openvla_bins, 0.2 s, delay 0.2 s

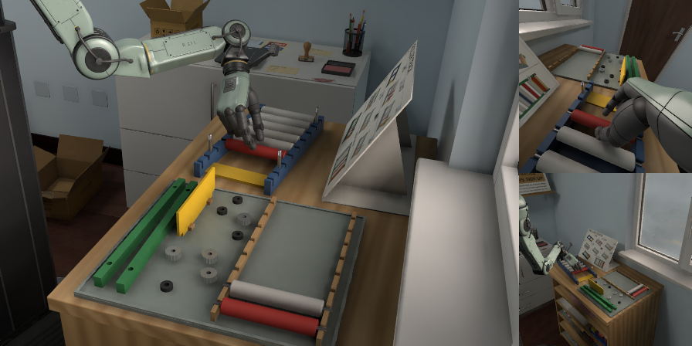R -11 -82 1373, 36 88 32, -39 45 -80, 16, tips 20 32 148, 21 80 150, 8 54 76, -14 52 67. Base. Camera 668, 4 -87 -49

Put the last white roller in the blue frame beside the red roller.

130 131 94 130 127 126 35 128 128 128 128 129 128 128 128 130 128 128 131 128 128 128
